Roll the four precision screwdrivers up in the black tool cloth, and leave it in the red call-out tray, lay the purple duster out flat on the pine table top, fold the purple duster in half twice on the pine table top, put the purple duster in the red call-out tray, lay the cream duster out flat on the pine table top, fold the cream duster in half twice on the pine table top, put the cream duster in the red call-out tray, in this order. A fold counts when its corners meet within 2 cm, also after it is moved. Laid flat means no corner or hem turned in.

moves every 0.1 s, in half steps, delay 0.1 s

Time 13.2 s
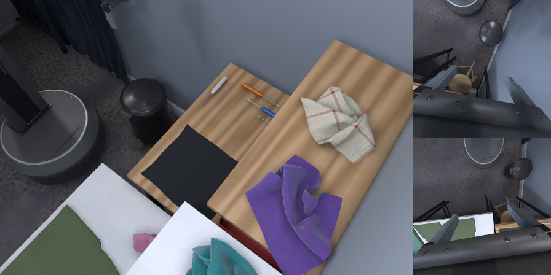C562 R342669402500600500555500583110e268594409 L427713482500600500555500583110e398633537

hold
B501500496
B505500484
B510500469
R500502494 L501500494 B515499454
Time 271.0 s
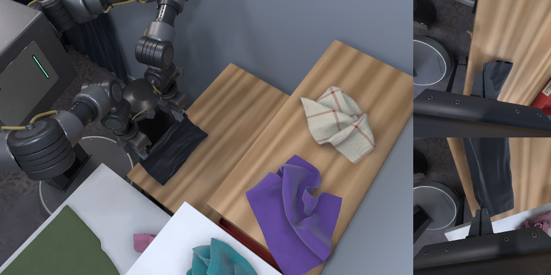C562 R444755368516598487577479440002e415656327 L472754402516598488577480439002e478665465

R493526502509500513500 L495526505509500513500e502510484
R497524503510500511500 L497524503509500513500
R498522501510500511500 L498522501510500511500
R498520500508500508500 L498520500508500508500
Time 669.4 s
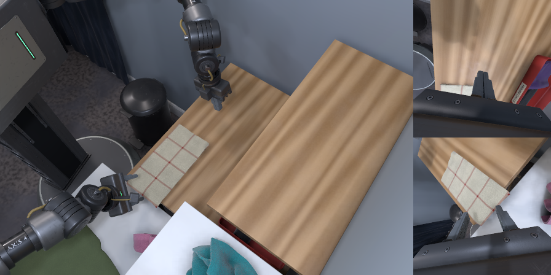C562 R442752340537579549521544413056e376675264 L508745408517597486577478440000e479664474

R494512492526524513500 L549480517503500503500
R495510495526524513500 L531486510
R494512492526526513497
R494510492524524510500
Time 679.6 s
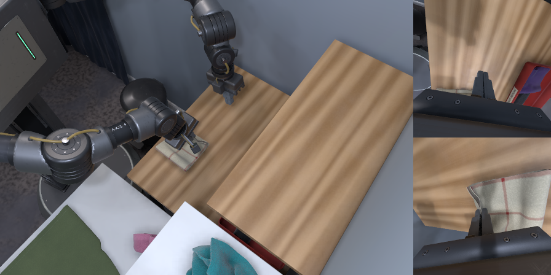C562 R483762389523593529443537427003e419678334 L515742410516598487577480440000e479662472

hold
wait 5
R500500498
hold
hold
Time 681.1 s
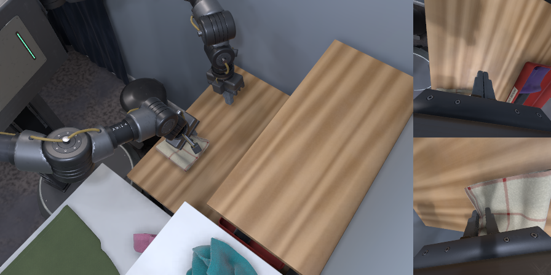C562 R483762389524592530443538427018e419678334 L515742410516598487577480440000e479662472

R507500512505500497500
R509500513505500497500
R511498513505500497500
R511498513505500495500
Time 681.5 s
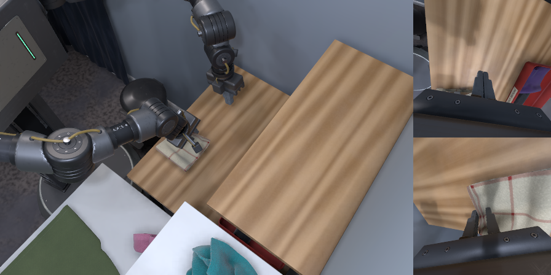C562 R484762391525591533444541429018e419679335 L515742410516598487577480440000e479662472

R511500513505500495500
R511500513505500495500
R509498513
R506486508
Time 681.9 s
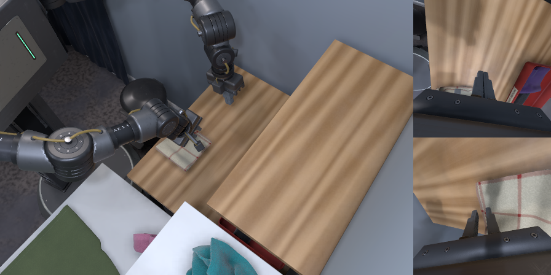C562 R487762395528589537445546430018e419680336 L515742410516598487577480440000e479662472

R501474502500500498500
R500466500
R499466498
R500478500
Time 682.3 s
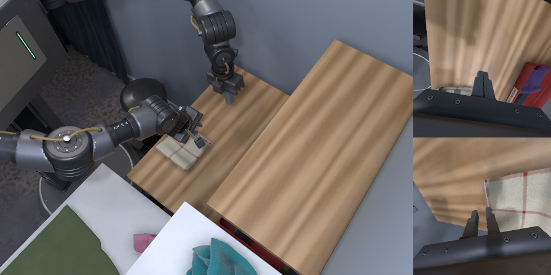C562 R487758395529588537446547430018e419678335 L515742410516598487577480440000e479662472

hold
hold
hold
hold
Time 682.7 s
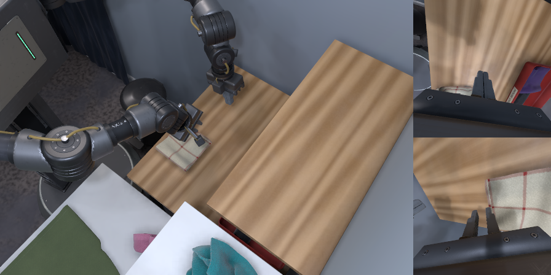C562 R488755395529588537446547430018e419676335 L515742410516598487577480440000e479662472

R479498484505500497497e495500453 L485502492497500497500
R460498471510500494500e482504407 L471506484494500492500
R450496461513500491500 L462510480492500490500
R450496461513500491495 L460510478492500490500
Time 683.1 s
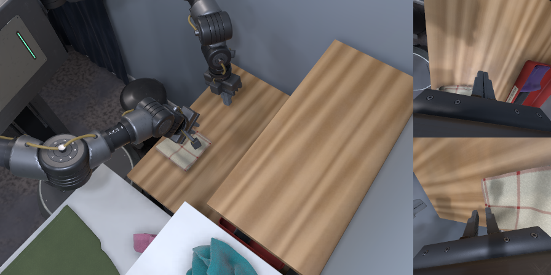C562 R483755392531586540447551432015e417677320 L512743409519597485576475440000e478664475

R452496463510500492500 L464508480492500490500e498506516
R453498465510500492500 L463510482492500490500
R451500465512500493500 L459514483
R452500463512500493497 L453520480
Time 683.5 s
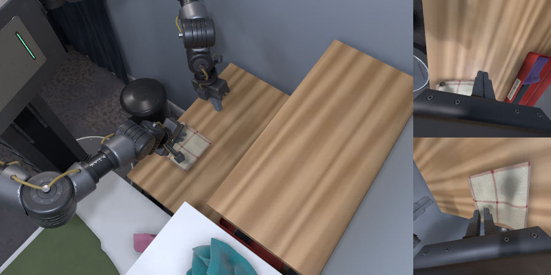C562 R473754384537581546450559437009e409681303 L504745405526594480574467442000e478666477

R450498461512498493500 L450522477498500500500
R452500463510498492497 L448522477
R459512475 L450522479
R466524487502500499500 L450522479
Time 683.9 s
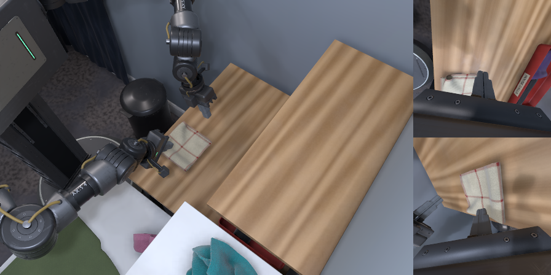C562 R464754377540575552453566441000e402685292 L495749401527594479574466442000e478669474

R473530493 L452522479
R475532494 L449522481
R486526499 L450522479
R499518504 L450522479
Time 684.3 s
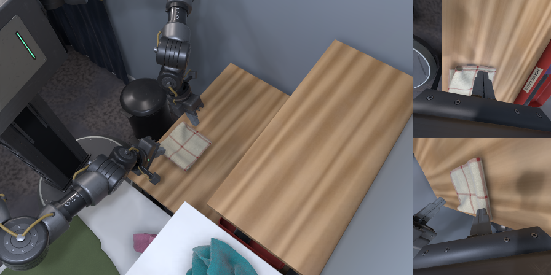C562 R458760375541575553454567441000e397690288 L485754396527594479574466442000e479672468

R506516510 L450522479e501508457
R508514510 L453524482e501502457
R504510507 L470524486e500502469
L485526494e499502481
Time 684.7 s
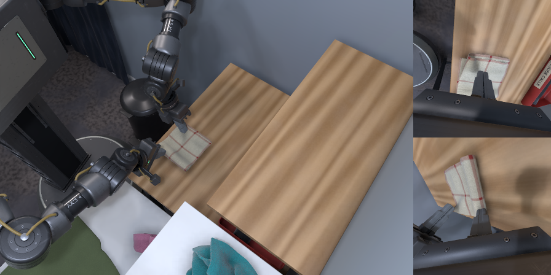C562 R458763376541575553454567442000e398692289 L475758392527594479574466442000e479674460

L494528499
L498526501
L499518504
L502506507
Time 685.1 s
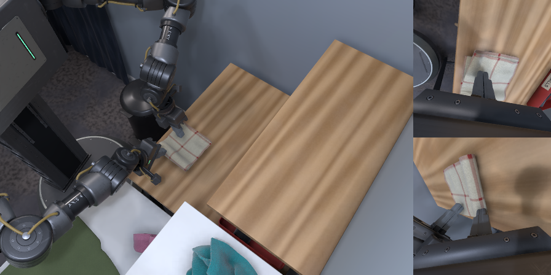C562 R458764377541575553454567442000e398693290 L473764391527594479574466442000e479677458

L504500509
L506500510
L506500510
L506500510
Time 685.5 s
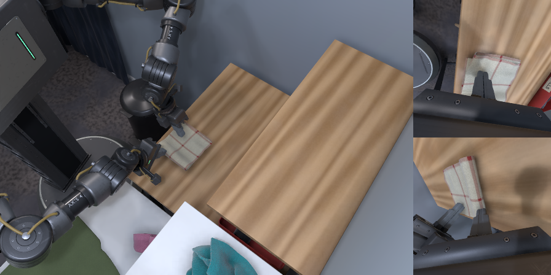C562 R458764377541575553454567441000e398693290 L474764393527594479574466442000e479677460

L504500509
L504498509
L504486507
L505472505
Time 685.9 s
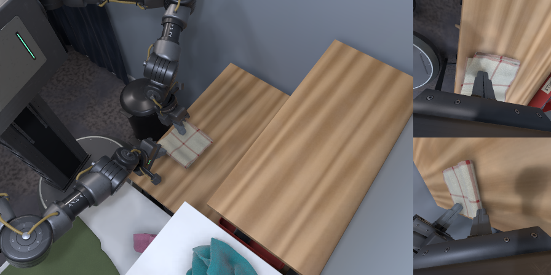C562 R458764377541575553454567442000e398693290 L474764395527594479574466442000e479677462

L507464504
L510466502
L514468503
L514470503
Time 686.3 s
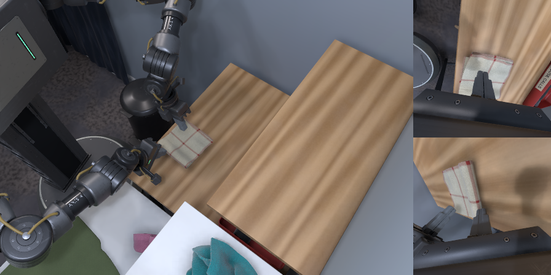C562 R458764377541575553454567441000e398693290 L476758396527594479574466442000e479672464

L509480504
hold
L500500500
hold
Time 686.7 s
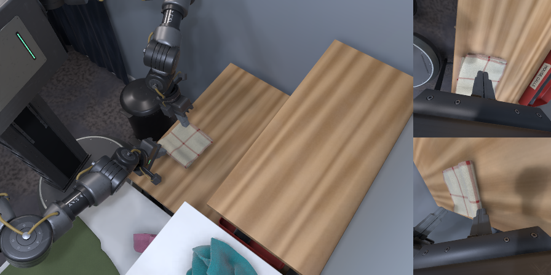C562 R458764377541575553454567441000e398693290 L478754396527594479574466442000e479669465

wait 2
R504490499 L497506495
R507480498500500498500 L496512493
R509474498 L494514490
R509476498 L494514490
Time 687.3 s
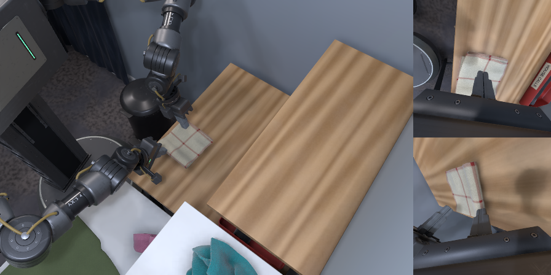C562 R459761376541574553454567442000e398692289 L477756395527594479574466442000e479670464

R509490504 L492514490
R508508508 L494516492
R504516507 L496514493
R503514505 L499514496
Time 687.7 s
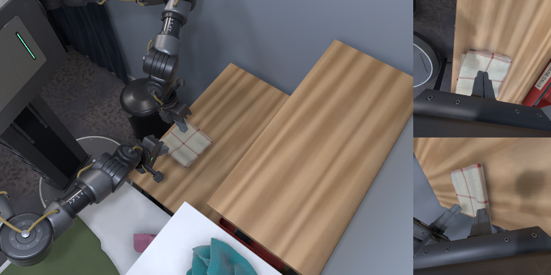C562 R461761377541574553454567442000e399691291 L476759393527594479574466442000e479673461

R503512505e504502507 L499512498
R503512503 L498512500
R503510503 L498512500
R501510504 L498514500
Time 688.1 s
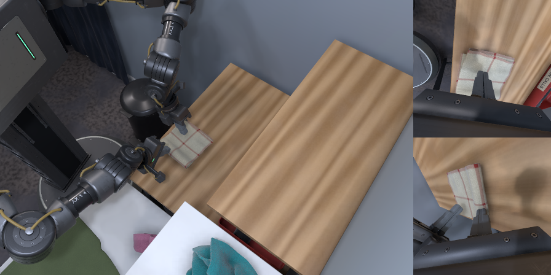C562 R462763378541574553454567442000e400692292 L476762393527594479574466442000e479675461

R501506502 L498512500
L500510500
R500502500 L500508502
L500508502
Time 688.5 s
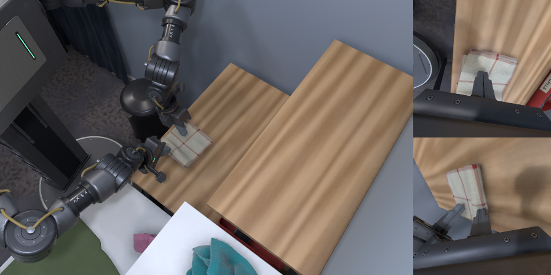C562 R462764378541574553454567442000e400692292 L476764393527594479574466442000e479677461

L501506504
L504504507
L505502512
L505502514e499492506
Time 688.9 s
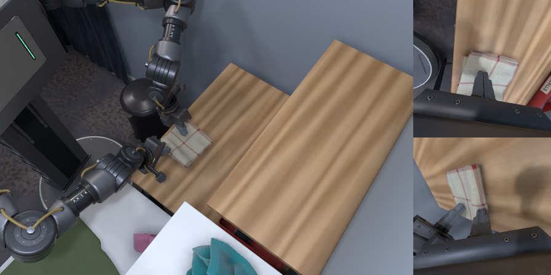C562 R462764378542574553455567442000e400693292 L476765394527594479574466442000e479677462

L505502512e500490506
L505502512e499496510
L505502512e499500512
L507500512e498500510
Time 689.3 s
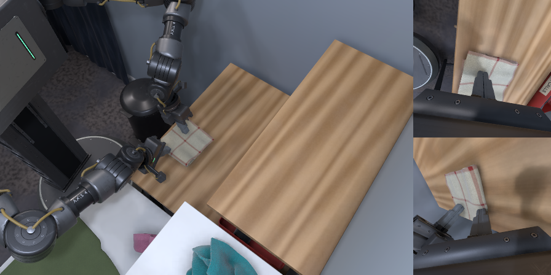C562 R462764378542574553455567442000e400693292 L477764396527594479574466442000e479676464

L506486510
L504472507
L505468503
R498496500 L505474503
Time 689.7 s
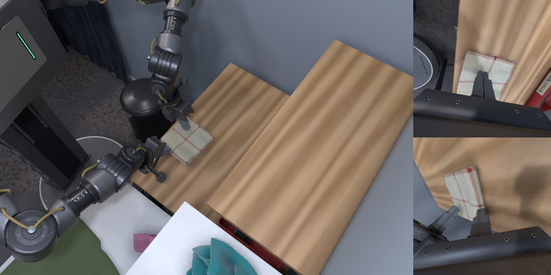C562 R462764378541574553454567442000e400693292 L478760398527594479574466442000e479673466

R499486498 L505478503
R499476498 L505478503
R497468497 L505478503
R497470497 L505480503
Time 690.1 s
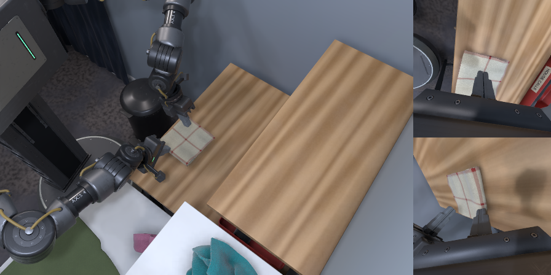C562 R462760378541574553454567442000e400690291 L479756399527594479574466442000e479670468

R499480498
hold
R500498500 L500500500
hold
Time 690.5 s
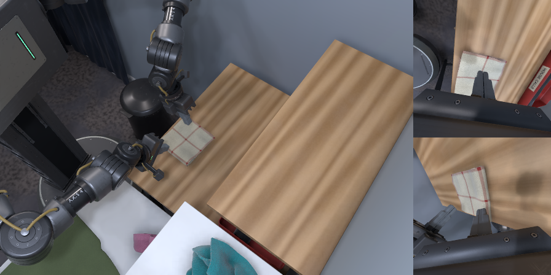C562 R462758378541574553454567442000e400688290 L480754399527594479574466442000e479669468

hold
R487488478 L497502495504516499508
R474474456 L498504491508532500513
R467466442 L497504489510538501500
R465468442 L495504488510538501507
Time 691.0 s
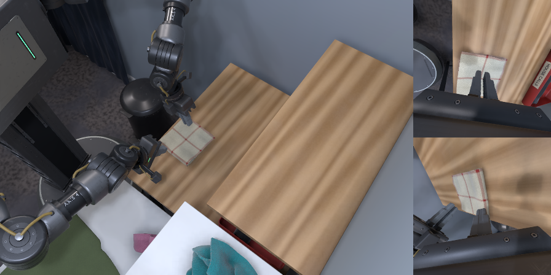C562 R458754372542574553454567442000e395685283 L480755398524595479565468431013e479669467

R467468444e461468449 L497504489510538501500
R468468447 L496504491508538500506
R466468446 L499504489508538500500
R467470444 L497504489510538502507
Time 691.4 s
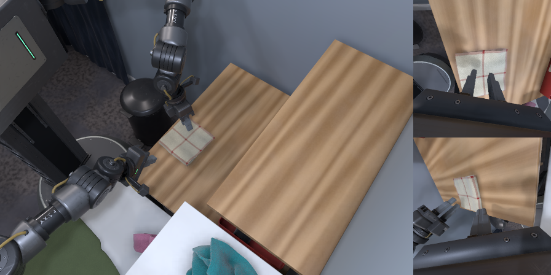C562 R452748361542574553454567442000e387679273 L479756396518596479544473414026e479669465

R467468444 L497504489510538502500e501490480
R470470447 L497504489508538500506e501488480
R479480468 L498504491508538500500
R493492488 L496504491508540500507
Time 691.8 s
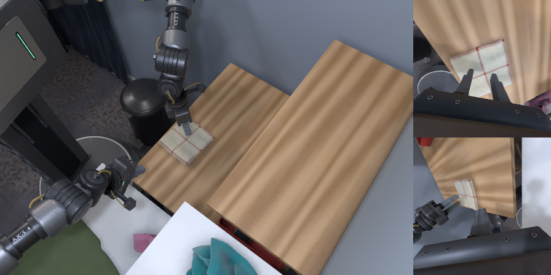C562 R445742350542574553454567442000e378675265 L478757393512598482520480404039e480667461

L497504489510540501500
L499506489510538501506
L497504489510538501500
L496504491508538502507
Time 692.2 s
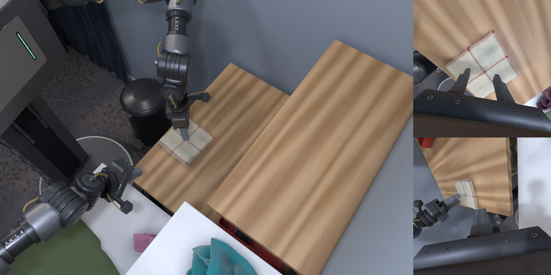C562 R445741349541574553454567442000e378675265 L478758391507599486492487401052e480666456

L497504489508538502500
L499504489508536500506
L497504489510538501500
L496504491510538501507
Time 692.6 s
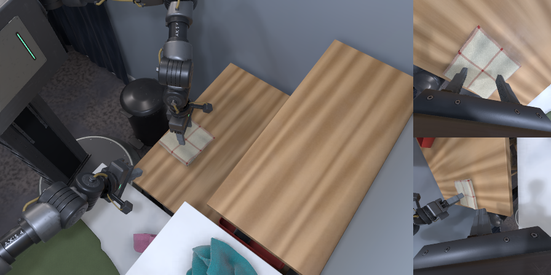C562 R445741349541574553454567442000e378675265 L477759389503600491466492406065e479665449

L497504489510538501500
L496504491508538500506
L497504489508538500500
L496506491508536500500
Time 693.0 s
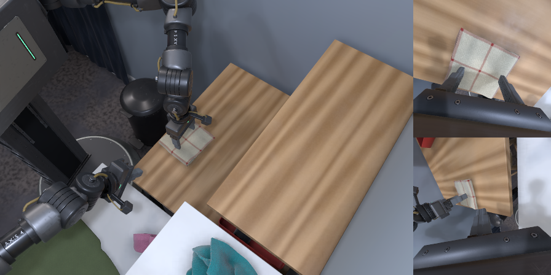C562 R445741349541574553454567442000e378675265 L476760387501600497442498419078e478664442

L500510494506522500500e495496472
L499514498e498500483
L500518500
L500520500
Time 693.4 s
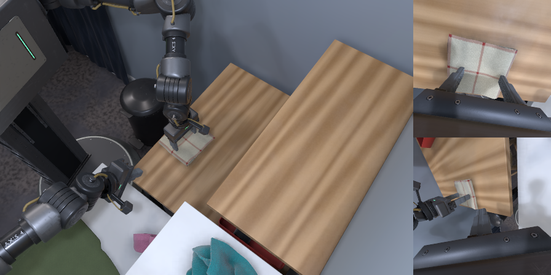C562 R445741349541574553454567442000e378675265 L476762386501600501432501427078e477664438

L500518500
L500516502
L500510500
hold
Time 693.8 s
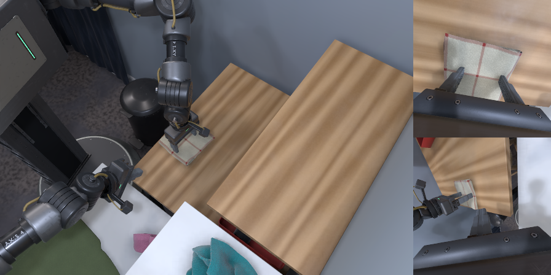C562 R445741349541574553454567442000e378675265 L476765386501600500432501427078e477666438

L504506501500490500500
L510506501500478500500
L515504500500472500500
L515504500500470500500
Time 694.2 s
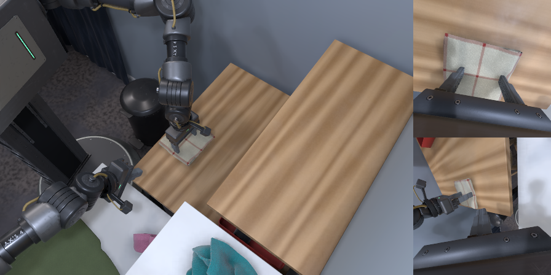C562 R445741349541574553454567442000e378675265 L477765386500600500437500422078e477667439

L514504501502470499500
L514504501502470499500
L514504501500470500500
L514504501500470500500
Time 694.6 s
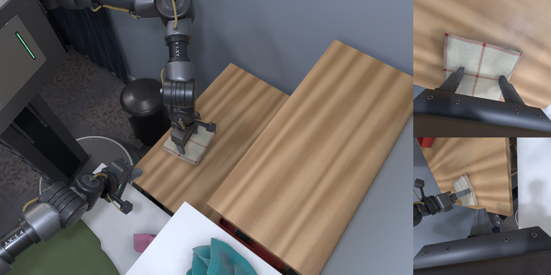C562 R445741349541574553454567442000e378675265 L480765385500600500456500410078e477668439

L516504502500470500500
L516504502500470498500
L516504502500470498500
L514504501502470500500
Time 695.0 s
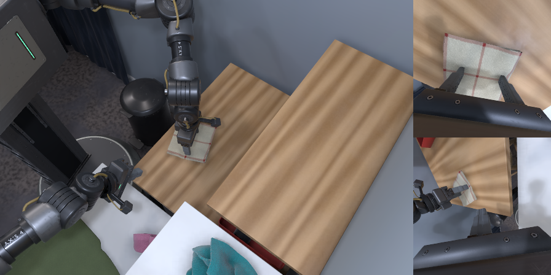C562 R445741349541574553454567442000e378675265 L482765385500600500473500404078e477669439

L512504503502468500500
L509504504500466500500
L508504508500466498500
L506504508500466498500
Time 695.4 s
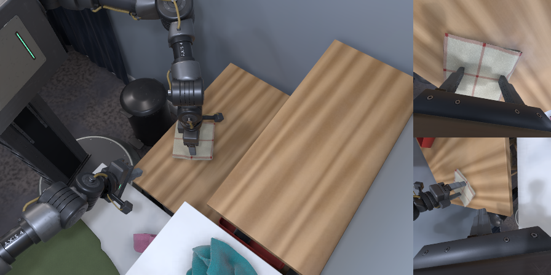C562 R445741349541574553454567442000e378675265 L485765386500600500497500400078e477671440

R500500500 L506504508500466500500
L506504508502466500500
L506504508502466500500
L504504507500466500500
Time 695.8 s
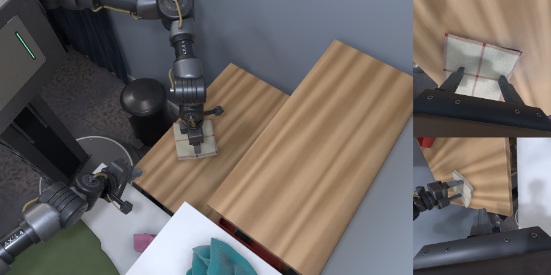C562 R445741349541574553454567442000e378675265 L486765387500600500520500402078e477672441

L506504508500466500500
L506504508500466500500
L506504508502466500500
L506504508502466500500e500500500
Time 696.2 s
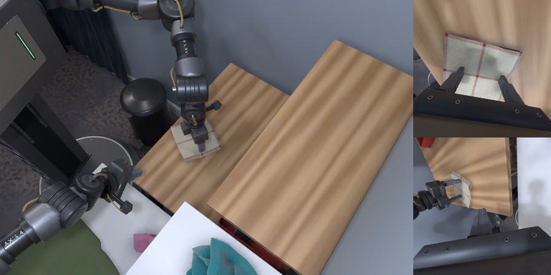C562 R445741349541574553454567442000e378675265 L487765388500600500541500409078e478674443

L502504507500468500500e502492500
L498504508500472500500e502488500
L494504507500474500500e502494500
L494504507500474500500
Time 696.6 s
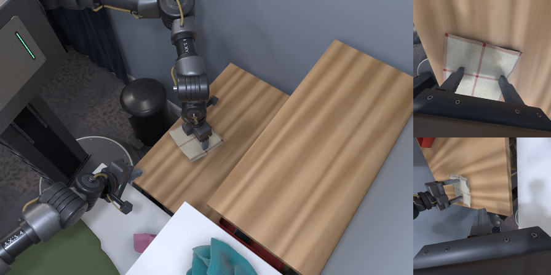C562 R445741349541574553454567442000e378675265 L487765389500600500559500419078e478672443

L492504506500474500500
L492504506502474500500
L492504506502474500500
L494504507500476500500
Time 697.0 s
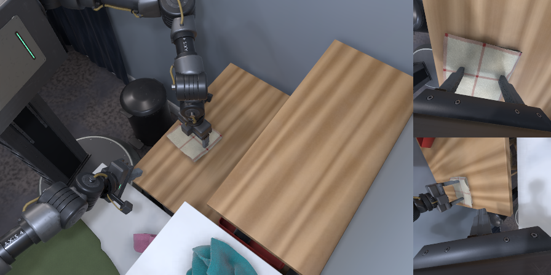C562 R445741349541574553454567442000e378675265 L486765390501600500572500431078e478673445

L495504505500484500500
hold
hold
L500504502
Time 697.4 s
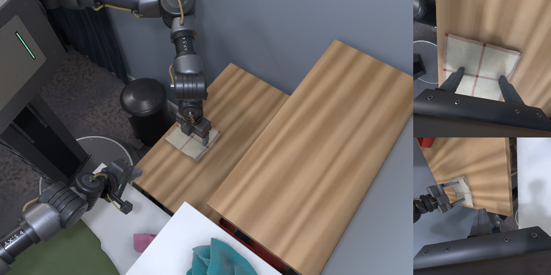C562 R445741349541574553454567442000e378675265 L485765390501600500578500438078e478673445

hold
L497504505
L491504510e502496509
L486506515e503490513
L483506516e502490509
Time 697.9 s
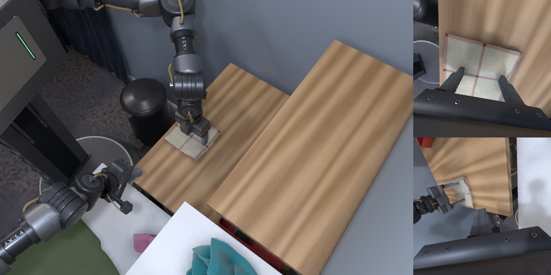C562 R445741349541574553454567442000e378675265 L484765392501600500578499438078e478672447

L482506516500498502500e502496509
L483506516e502498515
L483506516
L483508516501500502500
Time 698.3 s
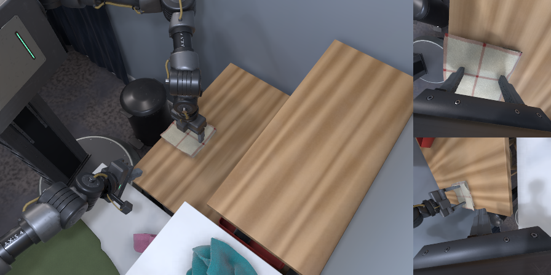C562 R445741349541574553454567442000e378675265 L481765394501600500579499439078e479671449

L486496513500500500497
L489472510497500497500
L492460508492500490494
L486464513486500480500
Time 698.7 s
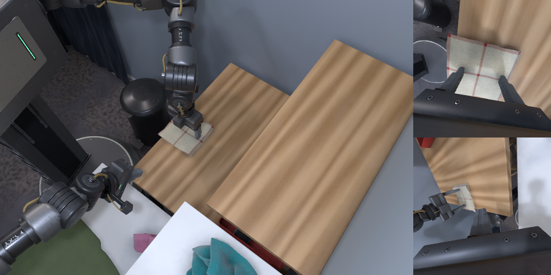C562 R445741349541574553454567442000e378675265 L479762396502600498579497439078e479670452

L477474517480500474500
L475478518476500471500
L477478519478500472494
L477480519478500472500
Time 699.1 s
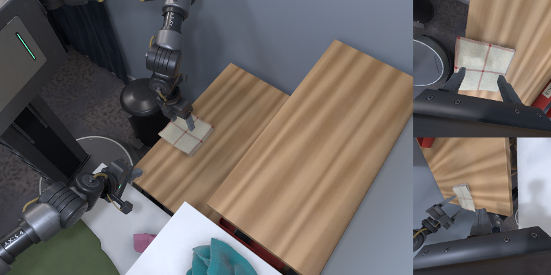C562 R445741349541574553454567442000e378675265 L474756400523596483576472441066e479668464

L477486519480500474494
L477498517481500479500
L477508517485500480494
L477514517486500482500
